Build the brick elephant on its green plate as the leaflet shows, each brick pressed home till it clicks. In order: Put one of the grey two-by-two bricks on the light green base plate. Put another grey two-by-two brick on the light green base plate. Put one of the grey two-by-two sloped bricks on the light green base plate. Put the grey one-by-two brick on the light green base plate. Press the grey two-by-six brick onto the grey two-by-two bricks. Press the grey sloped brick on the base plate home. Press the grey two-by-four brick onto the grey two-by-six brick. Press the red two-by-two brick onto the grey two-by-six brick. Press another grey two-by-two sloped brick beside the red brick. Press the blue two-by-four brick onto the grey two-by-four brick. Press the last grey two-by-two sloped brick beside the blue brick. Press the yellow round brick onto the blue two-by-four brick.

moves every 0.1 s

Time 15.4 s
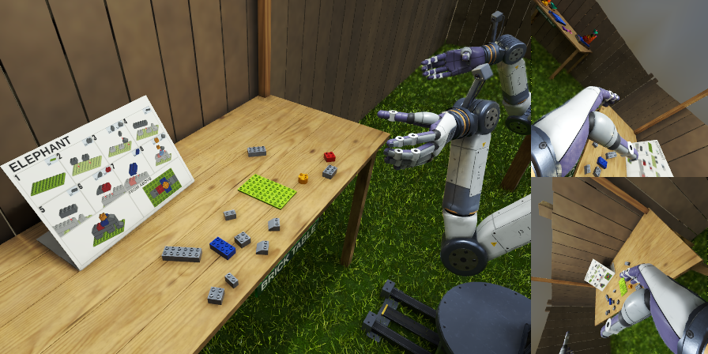C538 R631597510427493432436541565096t515488623i521606624m504606625r487607622l472604602e731657535 L557587396401500511511500599096t515512623i521394624m504394625r487393622l472396602e617666391

hold
R500498500 L500498500
R500493500e500493500 L500493500e500493500
R500486500e501486499 L500486500e501486499
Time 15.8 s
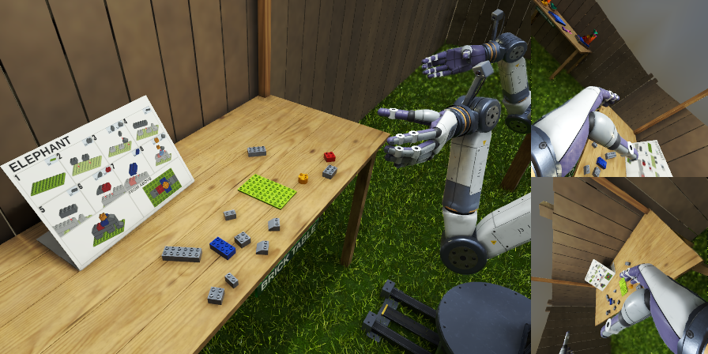C538 R631595510427493432436541565096t515488623i521606624m504606625r487607622l472604602e731656535 L557585396401500511511500599096t515512623i521394624m504394625r487393622l472396602e617665391

R500479500e500479500 L500479500e500479500
R501475500e498476502 L501474500e497476502
R500474500e497475503 L500474500e496475503
R500476500e498477502 L500476500e498477502
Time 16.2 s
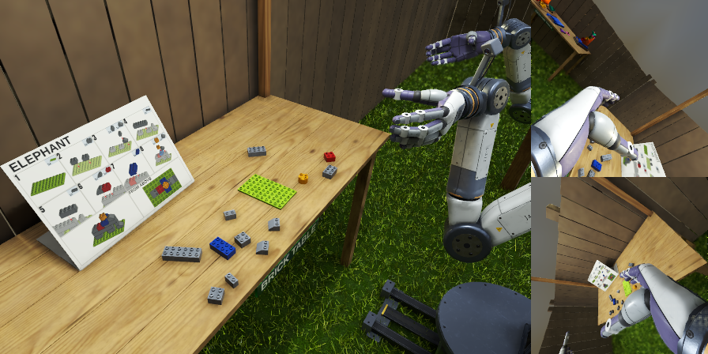C538 R631584510427493432436541565096t515488623i521606624m504606625r487607622l472604602e730646535 L557574396401500511511500599096t515512623i521394624m504394625r487393622l472396602e616655392

R500479500e500479500 L500479500e500479500
R500480500e501480499 L500480500e501480500
R500479500e500479500 L500480500e501480499
R500480500e500480500 L500480500e501480499
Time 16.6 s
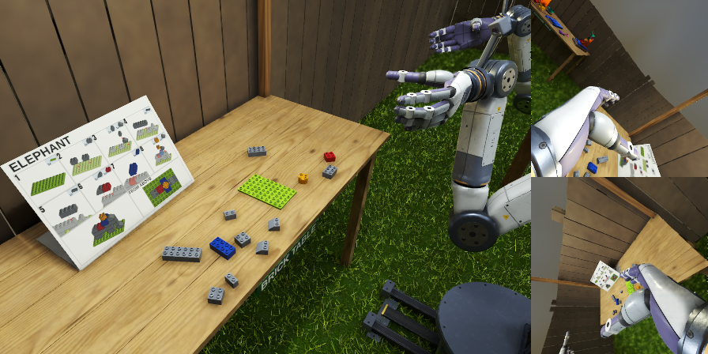C538 R631575510427493432436541565096t515488623i521606624m504606625r487607622l472604602e730637536 L557565396401500511511500599096t515512623i521394624m504394625r487393622l472396602e616646392

R500480500e500480500 L500480500e500479500
R500480500e500480500 L500480500e500480500
R500480500e500480500 L500480500e500480500
R500481500e500480500 L500480500e501480500
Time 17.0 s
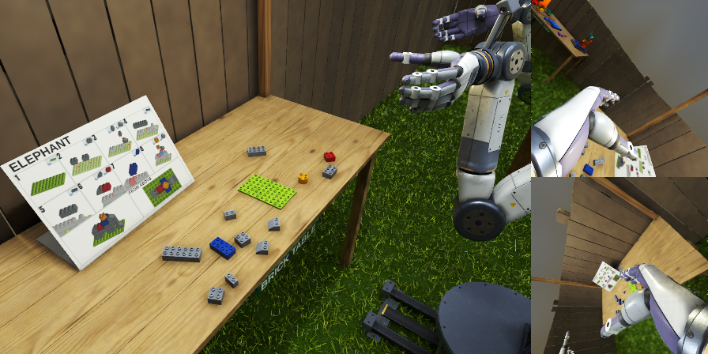C538 R631567510427493432436541565096t515488623i521606624m504606625r487607622l472604602e730628536 L557557396401500511511500599096t515512623i521394624m504394625r487393622l472396602e616638392

R500483500e503482498 L500483500e503482497
R500489500e504487496 L500489500e506487495
Re503495497
hold
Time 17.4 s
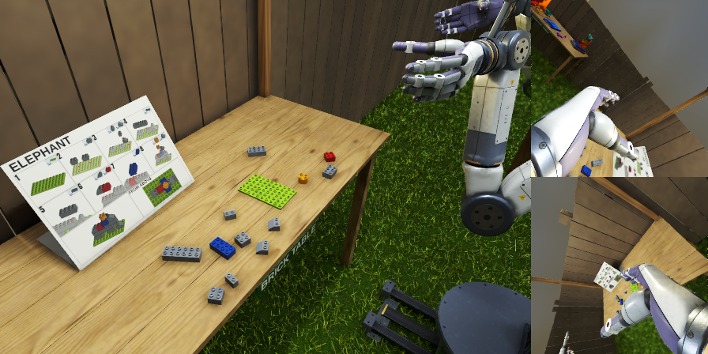C538 R631563509427493432436541565096t515488623i521606624m504606625r487607622l472604602e731623534 L557553396401500511511500599096t515512623i521394624m504394625r487393622l472396602e618632390

hold
hold
hold
B502500500
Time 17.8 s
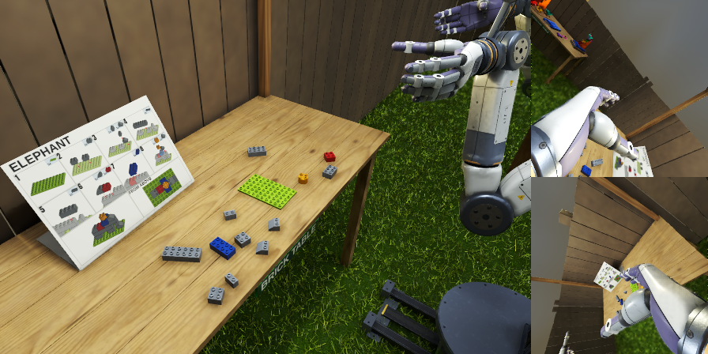C538 R631563510427493432436541565096t515488623i521606624m504606625r487607622l472604602e731623534 L557553396401500511511500599096t515512623i521394624m504394625r487393622l472396602e617632391

B510500498
B523500495
B537501492
B549502489
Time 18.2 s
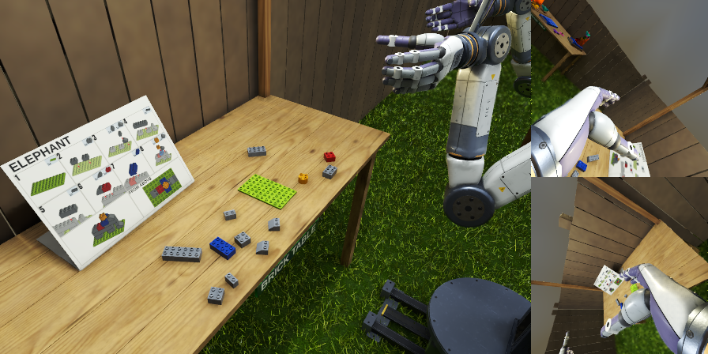C538 R624562517426493433437541566096t515488623i521606624m504606625r487607622l472604602e726623539 L549552405401500513513500599096t515512623i521394624m504394625r487393622l472396602e610632397

B557502488
B562502487
B563503487
B561504487
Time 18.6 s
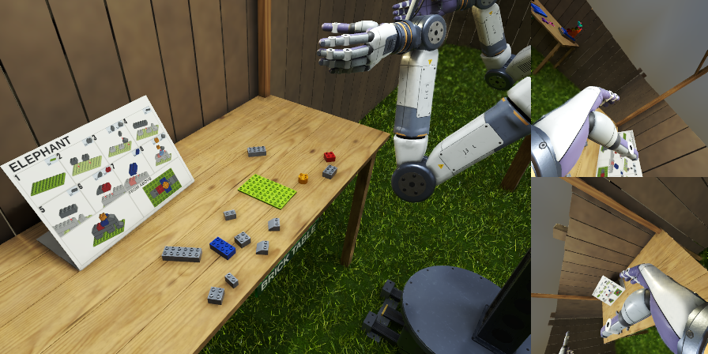C538 R606563537423493436440541568096t515488623i521606624m504606625r487607622l472604602e709623554 L526553428401500517517500599096t515512623i521394624m504394625r487393622l472396602e588632416

B556504488
B548503489
B537503491
B524503494
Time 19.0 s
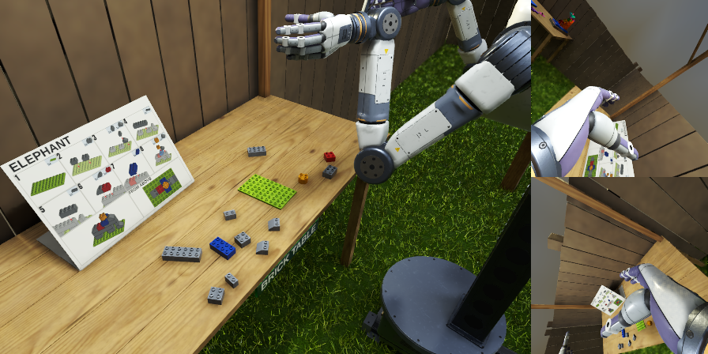C538 R592563552421493438442541570096t515488623i521606624m504606625r487607622l472604602e696623566 L509553445402500520520500598096t515512623i521394624m504394625r487393622l472396602e570632432

B511501498
hold
hold
hold
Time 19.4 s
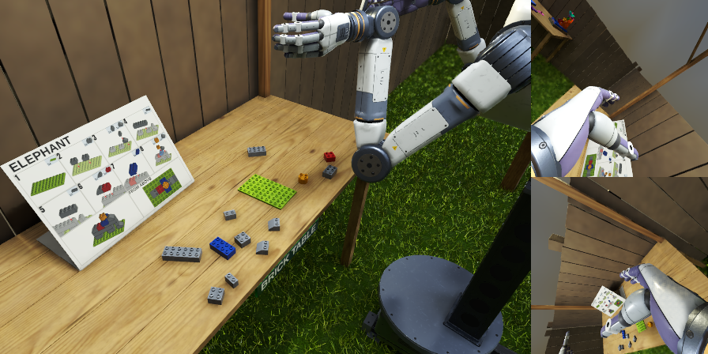C538 R593563551421493439442541570096t515488623i521606624m504606625r487607622l472604602e694623568 L509553444402500520520500598096t515512623i521394624m504394625r487393622l472396602e568632434

hold
hold
hold
hold
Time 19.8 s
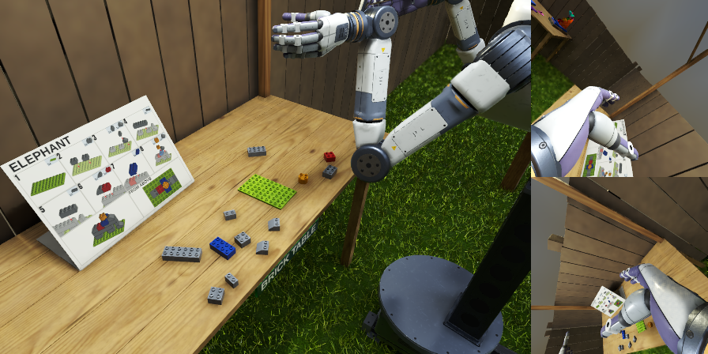C538 R592563552421493439442541570096t515488623i521606624m504606625r487607622l472604602e694623568 L509553445402500520520500598096t515512623i521394624m504394625r487393622l472396602e568632434

hold
hold
hold
hold
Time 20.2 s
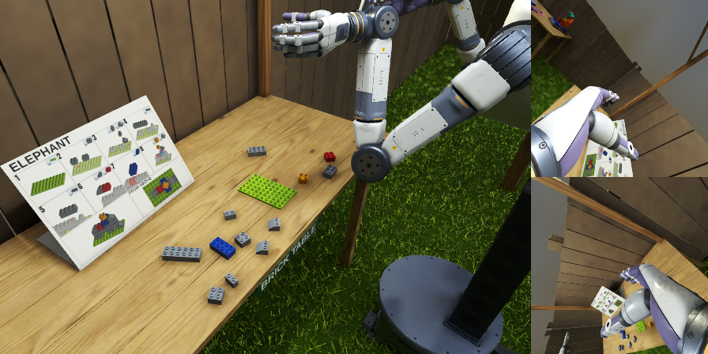C538 R592563552421493439442541570096t515488623i521606624m504606625r487607622l472604602e694623568 L509553445402500520520500598096t515512623i521394624m504394625r487393622l472396602e568632434

Li501500500r500505501
Lm501500500r500528499l501515506
Li502500500m502500500r501560478l505546502
Lr502558452l507563477
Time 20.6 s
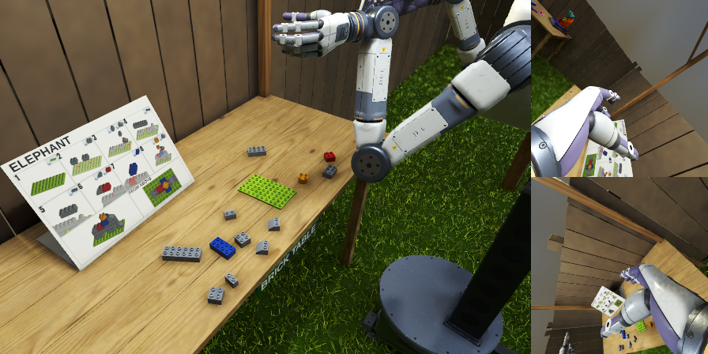C538 R592563552421493439442541570096t515488623i521606624m504606625r487607622l472604602e694623568 L509553445402500520520500598096t515512623i523395624m505394625r486443610l474430608e568632434

Lr505532448l506546454
Ll503516460
Ll501500482
Ll500498495
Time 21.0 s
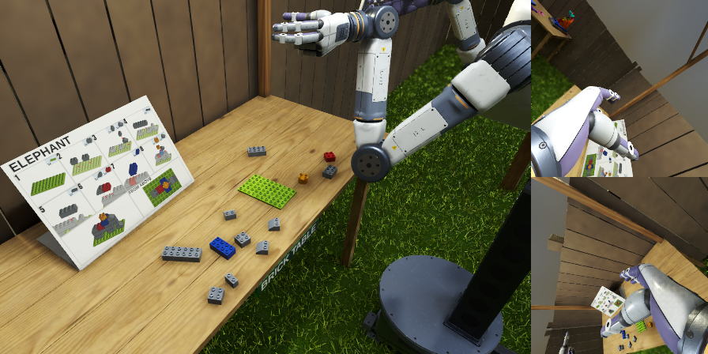C538 R592563552421493439442541570096t515488623i521606624m504606625r487607622l472604602e694623568 L509553445402500520520500598096t515512623i523394624m506394625r490460567l479461563e568632434

Ll501500496
L496503501497500498500l500499497
L489509503492501495500l500500498
L480518505486503491500
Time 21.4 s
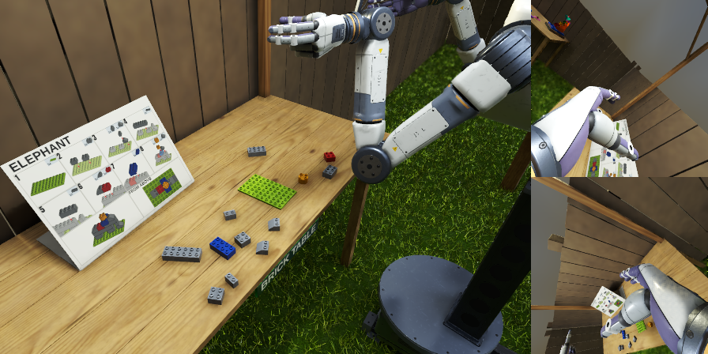C538 R592563552421493439442541570096t515488623i521606624m504606625r487607622l472604602e694623568 L506556446402506521521507598096t515512623i523394624m506394625r490460566l478461560e568632433

L471527505480504487500e503505483
L464538503475506482500e504505480
L459548500471507479500e504504475
L456559495467509476500e505504469
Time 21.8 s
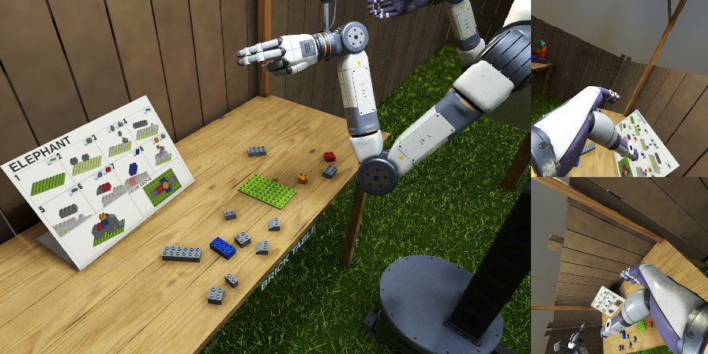C538 R592563552421493439442541570096t515488623i521606624m504606625r487607622l472604602e694623568 L490575447411540520535535587096t515512623i523394624m506394625r490460566l478461560e569634424

L455569487465511473500e506503465
L458576477466513471500e506500462
L463581467467515470500e507498460
L469583457469516470500e508496459
